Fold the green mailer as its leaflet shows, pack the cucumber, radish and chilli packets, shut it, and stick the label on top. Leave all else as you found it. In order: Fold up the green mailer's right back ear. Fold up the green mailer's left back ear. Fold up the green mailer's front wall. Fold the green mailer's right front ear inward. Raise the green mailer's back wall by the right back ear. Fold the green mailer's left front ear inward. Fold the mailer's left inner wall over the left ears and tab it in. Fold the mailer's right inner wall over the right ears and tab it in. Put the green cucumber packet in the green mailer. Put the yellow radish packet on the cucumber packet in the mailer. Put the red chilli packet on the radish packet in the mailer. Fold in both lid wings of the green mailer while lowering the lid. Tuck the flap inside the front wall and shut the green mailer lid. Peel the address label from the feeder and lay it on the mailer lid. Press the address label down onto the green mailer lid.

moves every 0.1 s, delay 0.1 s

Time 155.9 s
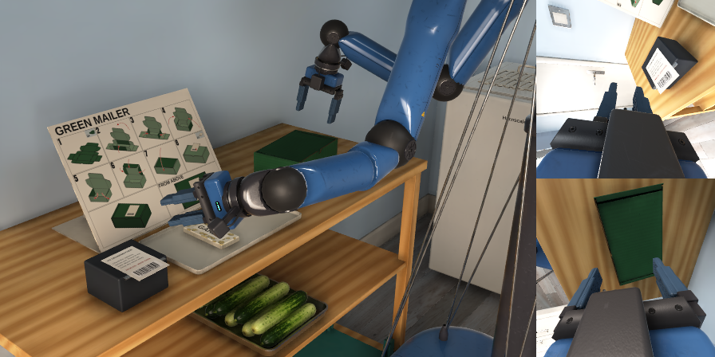C523 R532639692482598509419480554090e616611676 L451629522412533535531594488030e558612560

L500499500
hold
hold
L500499500
L501499500
L501499500
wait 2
R500502500 L500502500
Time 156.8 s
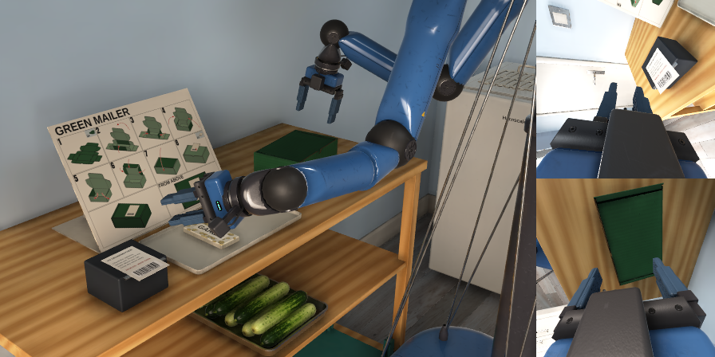C523 R532639692482598509419480554090e616611676 L451629522412533535531594488030e558612560

R500508500e500508500 L500508500e500508500
R500516500e500517500 L500515500e500517500
R500522500e501522500 L500522500e500522501
R500525500e502522500 L500526500e500521501
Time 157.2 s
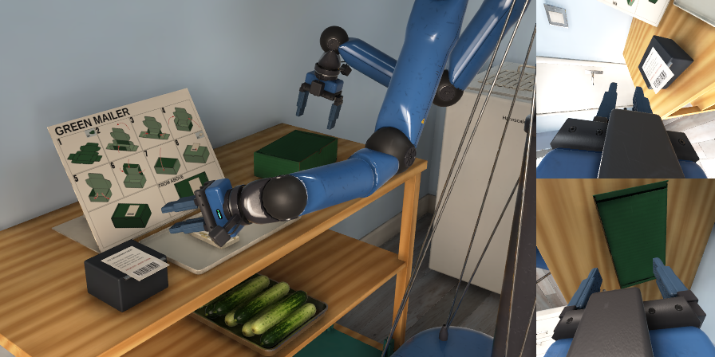C523 R532645692482598509419480554090e616618676 L451636522412533535531594488030e558618560

R500524500e502521500 L500524500e500521501
R500521500e500520500 L500520500e500521500
R500519500e500520500 L500519500e500521500
R500517500e499520500 L500517500e500521500
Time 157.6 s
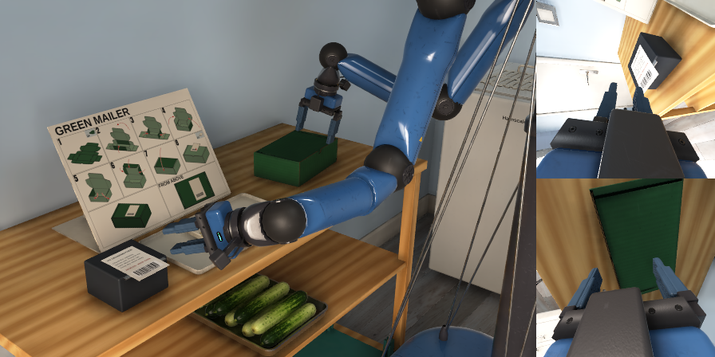C523 R532655692482598509419480554090e616625676 L451645522412533535531594488030e558625560

R500512500e498519500 L500513500e500520500
R500505500
hold
R501500500
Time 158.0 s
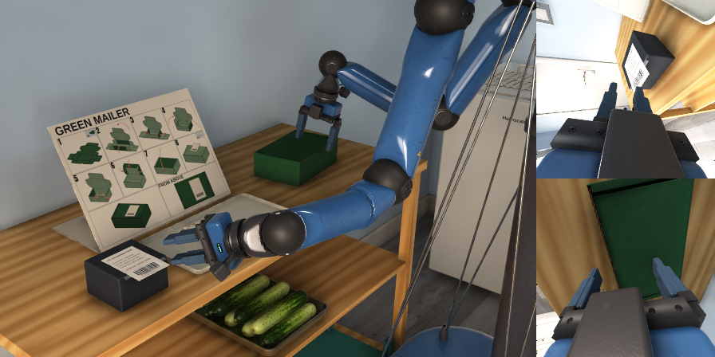C523 R531659692482598509419480554090e615632676 L451649522412533535531594488030e558632560

hold
hold
L500504500501499502500
L499508500502499504500
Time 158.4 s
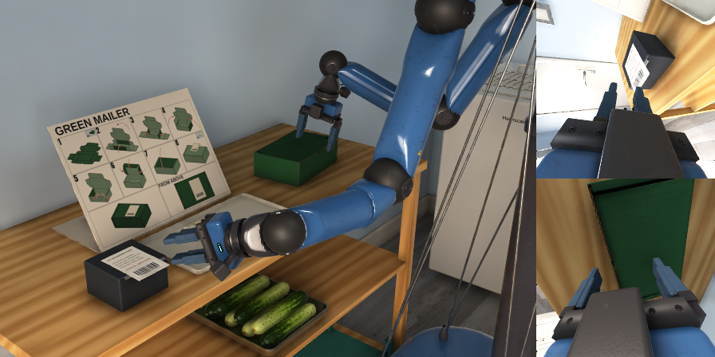C523 R532659692482598509419480554090e616632676 L451649522412532535530595488030e558632560

L498512500503500507500
L497514499503500510500
L498516499503499510500
L497516500504499510500
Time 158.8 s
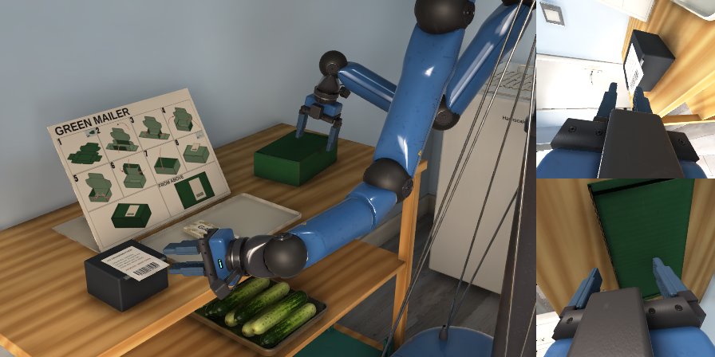C523 R532659692482598509419480554090e616632676 L450655522409520535519598493030e558632559

L495514501504499510500
L492513502503500509500
L488509504502500507500
L485505505502500505500
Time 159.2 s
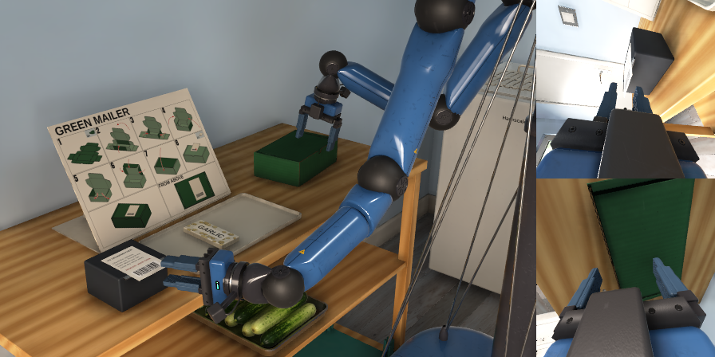C523 R532659692482598509419480554090e616632676 L447661522407505536505600499030e554629556

L487503505
L491501504500500501470
L494500503500500501500
L495500502
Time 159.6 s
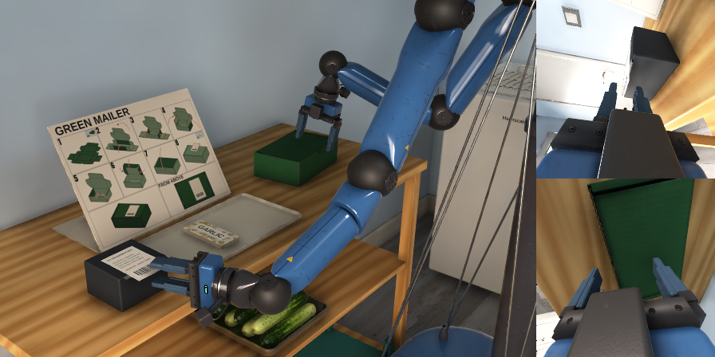C523 R532659692482598509419480554090e616632676 L442662524406501535501600500030e548625553

hold
hold
hold
hold
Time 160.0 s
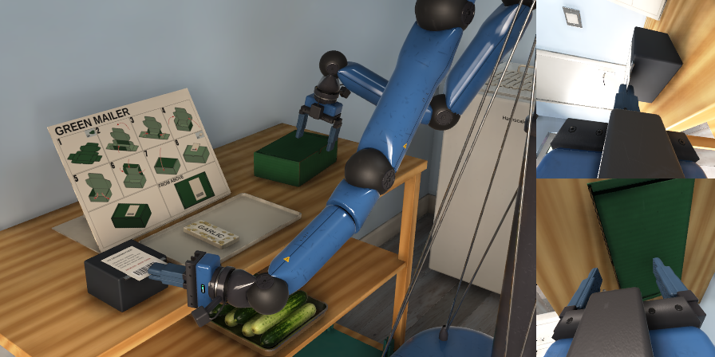C523 R532659692482598509419480554090e616632676 L441662525407500536500600500000e547624552

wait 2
L503499499
L505497497
L508493494
L508489493
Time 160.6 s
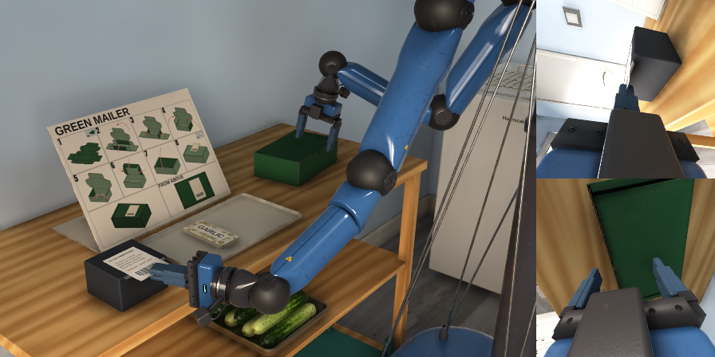C523 R532659692482598509419480554090e616632676 L442661524406501535501600500000e548625553

L506483495499500498500
L503478497499500497500
L501485499
L500495500
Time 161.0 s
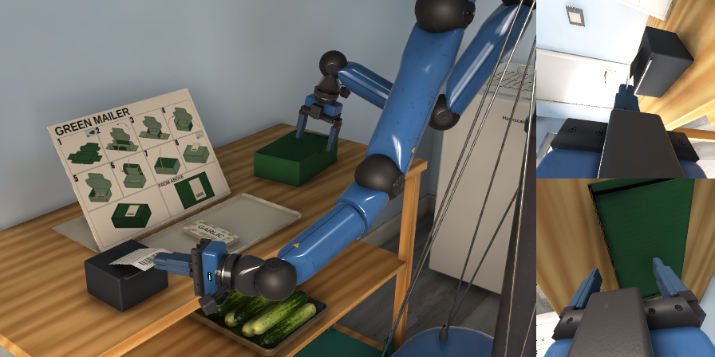C523 R532659692482598509419480554090e616632676 L444654522407503535503600499000e552628555

L500499500500500500500
hold
hold
R500499500
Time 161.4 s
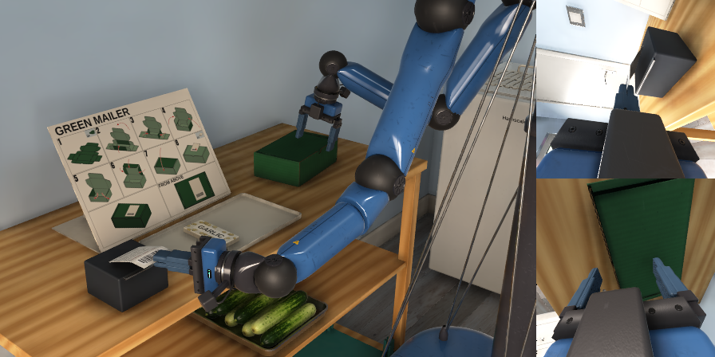C523 R532659691482598509419480554090e616632676 L444653522407504535504600499000e553628556

R500495500e500496500 L500495500e501496501
R500487500e500487500 L500487500e501488501
R500479500e500481500 L501479500e501482501
R501475500e499479500 L501475500e501481502
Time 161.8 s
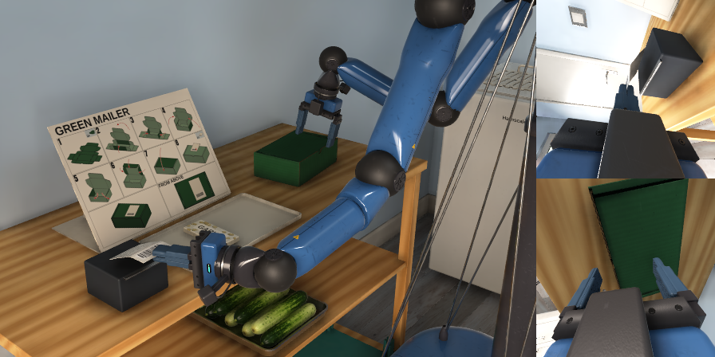C523 R531655692482598509419480554090e615629676 L444649522407504535504600499000e553626556

R501477500e499480500 L501477500e501481501
R500480500e500480500 L500479500e500481501
R500482500e500481500 L500481500e500480500
R500484500e501481500 L500484500e499480500
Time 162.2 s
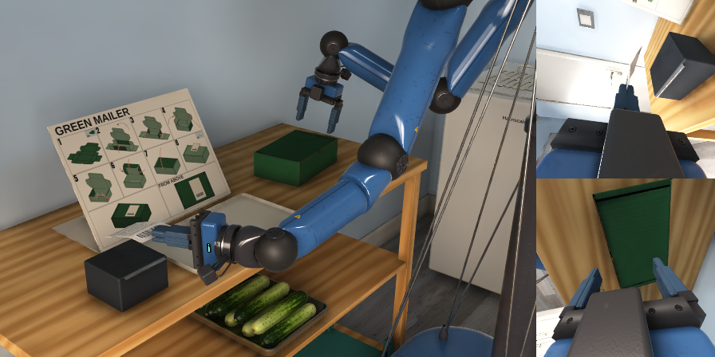C523 R532645691482598509419480554090e615620676 L444639522407504535504600499000e553618556

R500491500e502485500 L500491500e499483499
L500497500
hold
R500499500
